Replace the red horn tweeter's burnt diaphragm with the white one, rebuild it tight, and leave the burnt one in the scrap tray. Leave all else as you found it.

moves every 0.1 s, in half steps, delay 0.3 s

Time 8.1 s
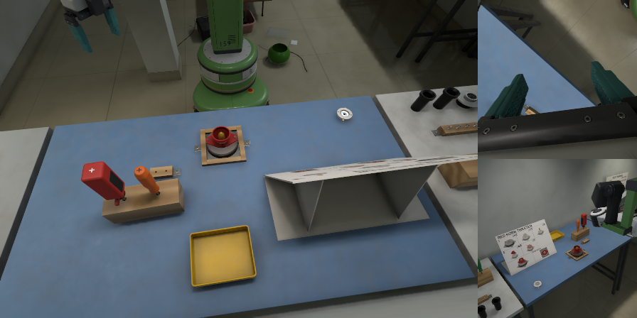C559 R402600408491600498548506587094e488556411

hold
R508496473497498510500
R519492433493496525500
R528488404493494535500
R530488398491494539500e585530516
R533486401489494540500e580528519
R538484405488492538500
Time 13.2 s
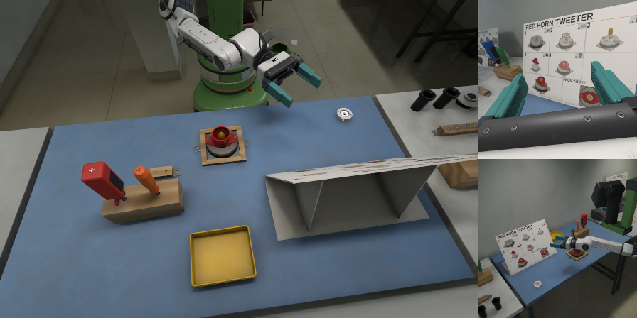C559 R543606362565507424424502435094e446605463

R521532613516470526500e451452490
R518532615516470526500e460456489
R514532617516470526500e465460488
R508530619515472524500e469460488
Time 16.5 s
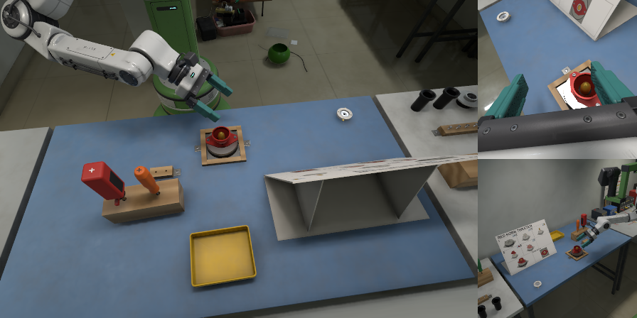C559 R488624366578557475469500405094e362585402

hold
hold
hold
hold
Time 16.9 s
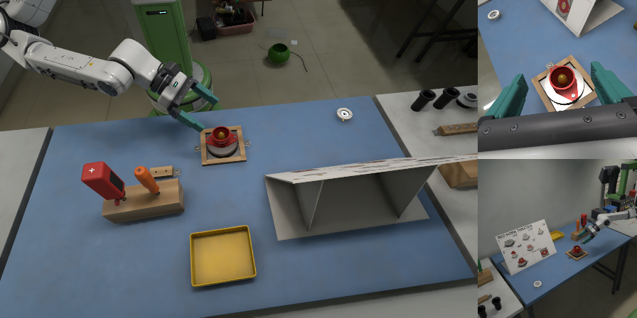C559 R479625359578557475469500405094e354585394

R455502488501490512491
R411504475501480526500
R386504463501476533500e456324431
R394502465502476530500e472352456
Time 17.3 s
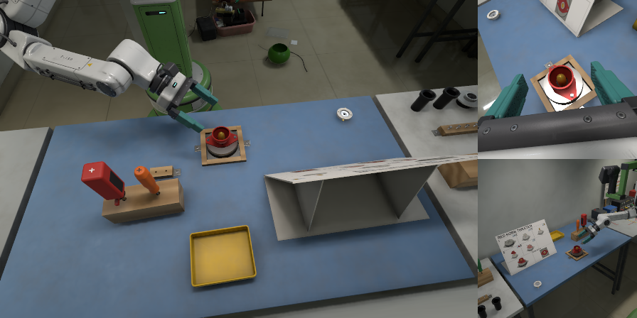C559 R479625359578558476470500405094e351580392

R409502469500480524500
R429502476501484519500
R440502481502486516500
R440502481500488514500
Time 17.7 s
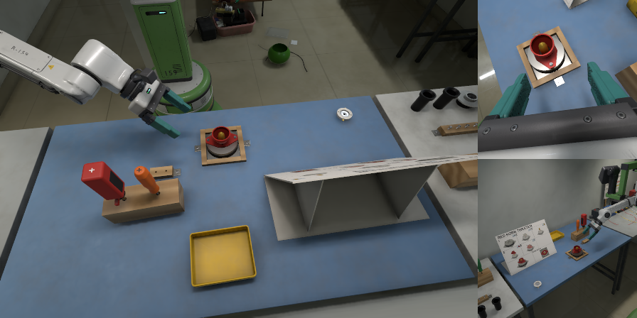C559 R456625352566574488486496401085e344550382

R436502479500488514500
R431502475502488516500
R427502473500488517500
R424502473500486517500
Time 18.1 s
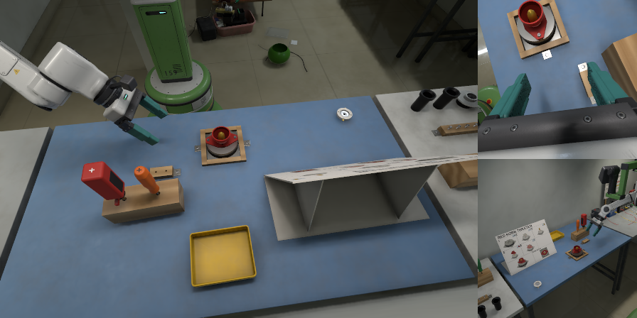C559 R443626347558581495497496400085e341545385

R412504466501482522500
R400506456502480528500
R405506452502478523500
R419506452503476515500
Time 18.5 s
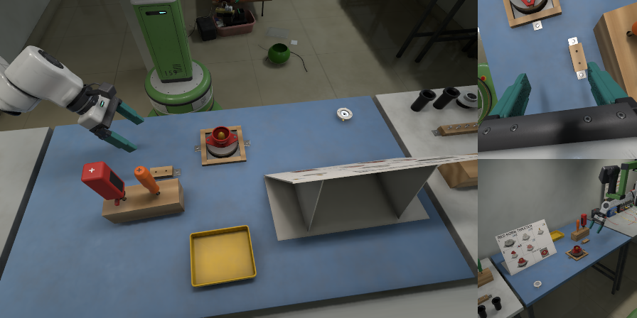C559 R427627342548588500507496400085e340540387

R438506451505476497500
R455506444508478480500
R470508430509478471500
R487508416509478471500
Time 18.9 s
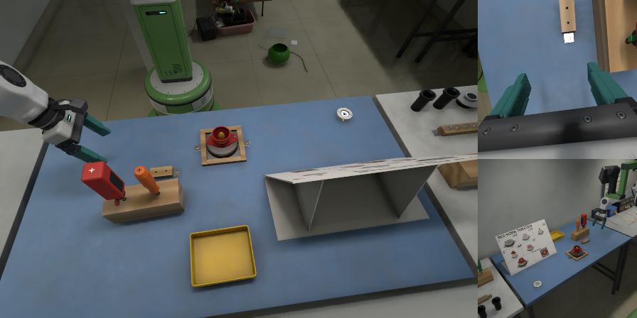C559 R409628331535593509524500403085e341540385

R509506408508480477500
R526502408509482481500
R535498421507486485500e596522417
R534498437505490489500
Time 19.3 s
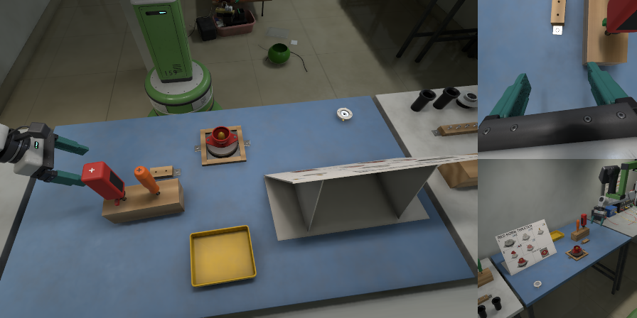C559 R403629318548585520537501407085e347551379

R528498446503490490500
R527500452503492490500
R518500470502494496500
R507500490500498500500
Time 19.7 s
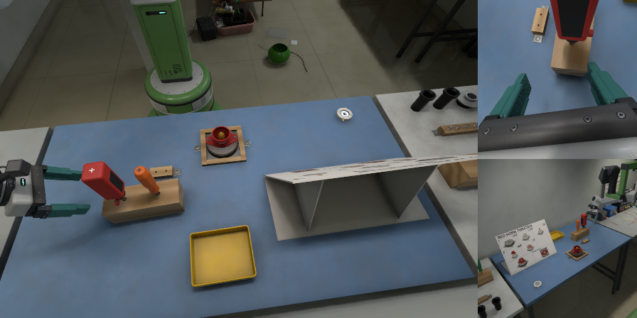C559 R409629300556577531548501412085e371559359

hold
hold
R521504509
R542508522
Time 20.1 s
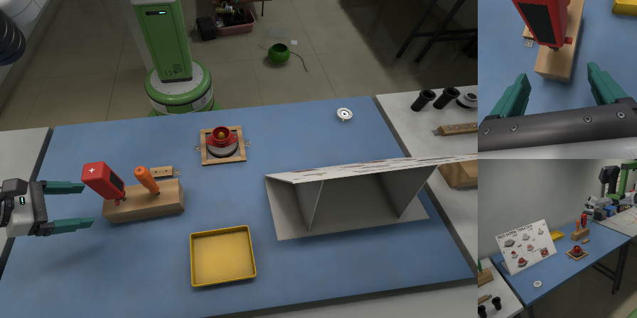C559 R412629295558574534551500414085e380561355

R548508527
R543506526
R538506522
R531508520
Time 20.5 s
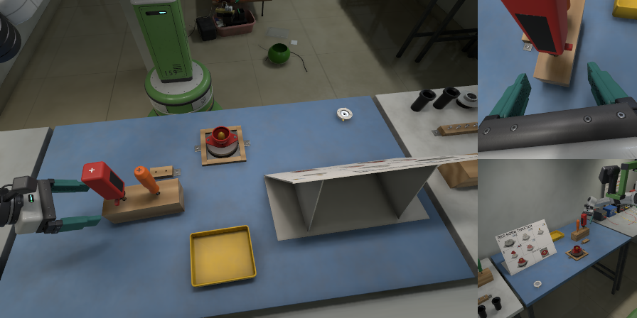C559 R418630298557575534551500414085e376561357

R521504512
hold
hold
hold
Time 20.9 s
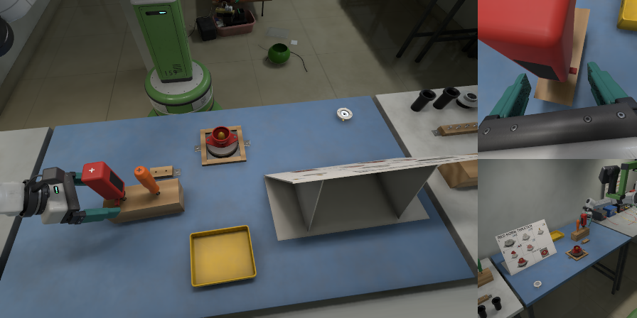C559 R426632302557575534551500414085e373561359

hold
R501500502500500500462
hold
hold
hold
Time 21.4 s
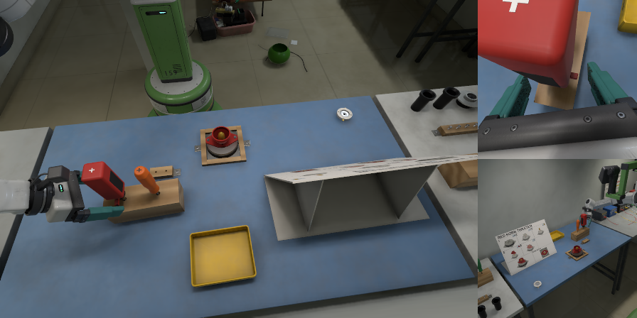C559 R426632303557575534551500414085e373561359

hold
hold
hold
hold
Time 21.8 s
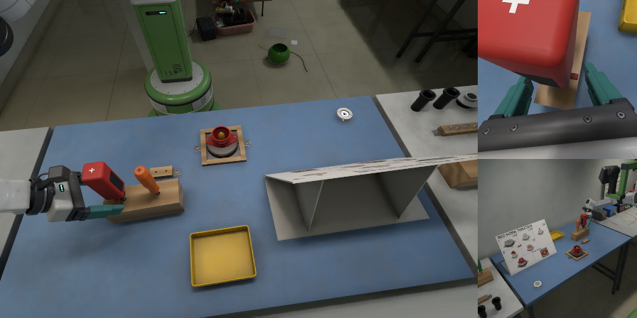C559 R426632303557575534551500414068e373561359

hold
hold
R500500500500500500497
hold
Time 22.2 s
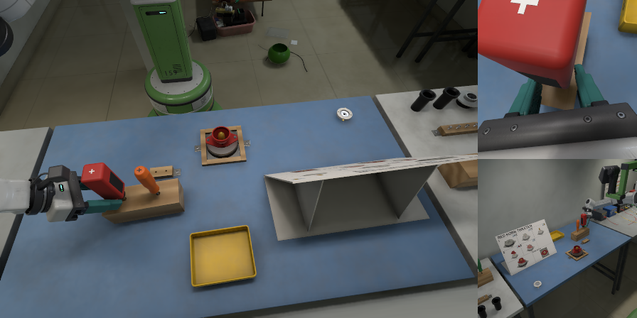C559 R426632303557575534551500414049e373561359

hold
hold
hold
hold
R500500500500500500521
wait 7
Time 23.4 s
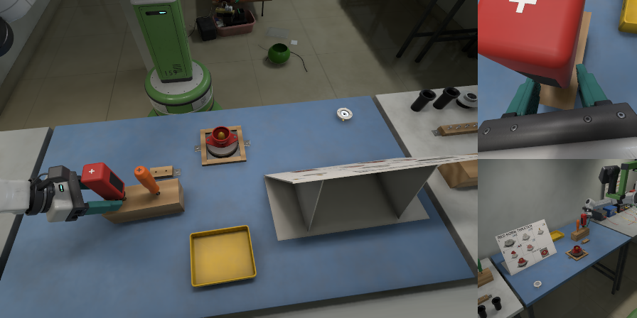C559 R426632303557575534551500414064e373561359

R503494500502506496500
R508488501505514489500
R512482504506522484500
R513480505506524481500
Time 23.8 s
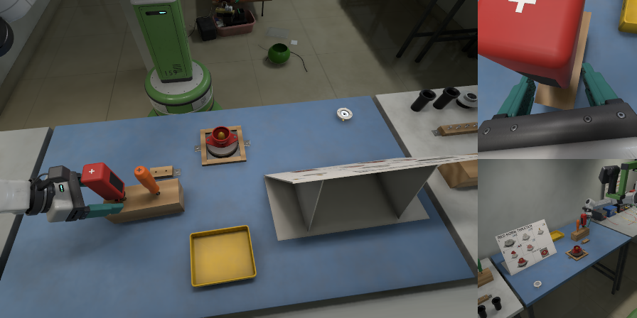C559 R426631303559574534550500413070e372561359

R513480505506524481500
R512480504506524481500
R512480504506524481500
R512478504507524483500
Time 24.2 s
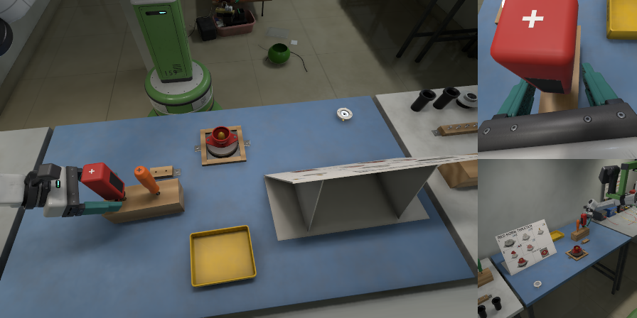C559 R428628303570566527537499407070e368564363

R511484505507518485500
R504492502
R501498502500502497500
hold
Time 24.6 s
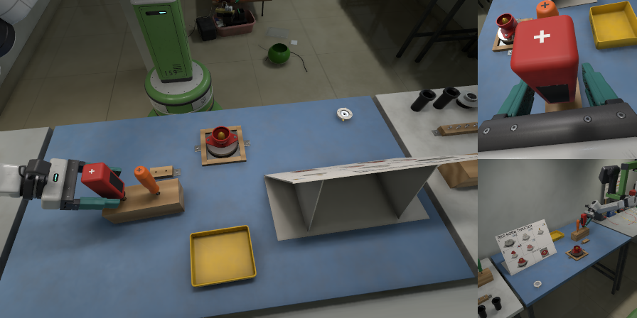C559 R431624304582555517520500402070e362569371

hold
R500500500500500500460
R500500500500500500460
R500498500500500500460
hold
R500500500500500500460
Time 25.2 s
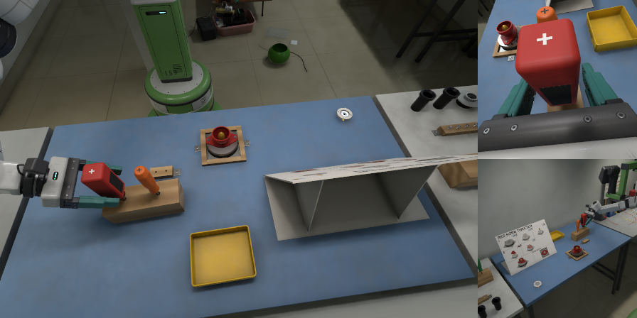C559 R431624304583553516518500402070e361570372

R500500500500500500460
R500500500500500500460
R500500500500500500490
R500488500500500500490
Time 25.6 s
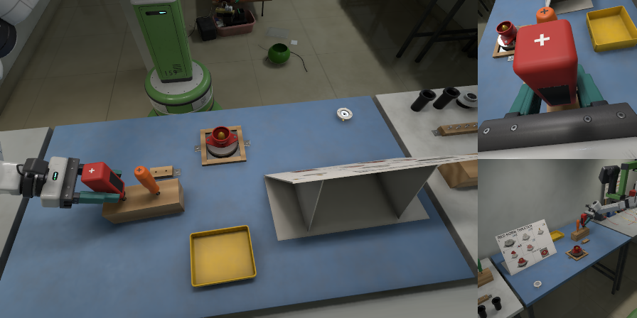C559 R431623304583553516518500402046e361570372

R501464502498498501490
R500432500e479460498
R498406501499498498500e473446497
R499400508500496500500
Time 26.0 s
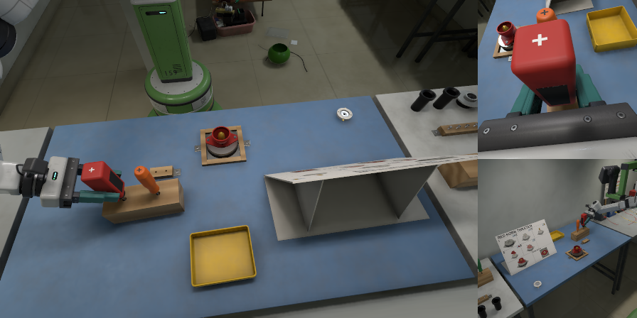C559 R432621304583553516519500402046e360568372

R502410520500494503500
R507438541499496513500
R510470566495498523500
R516492574494500529500
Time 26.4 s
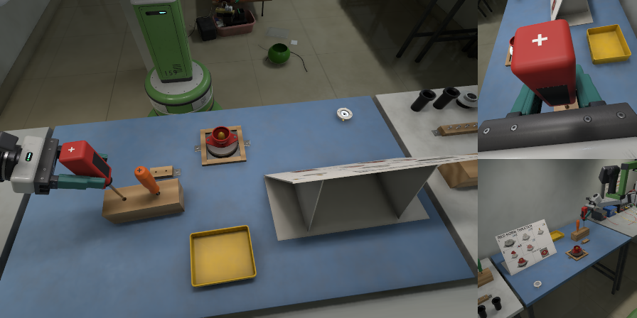C559 R432602306582555518521500402046e354557373

R523502567494500526500
R537502559497500517500
R554500560500500503500e493482505
R562498557503500493500
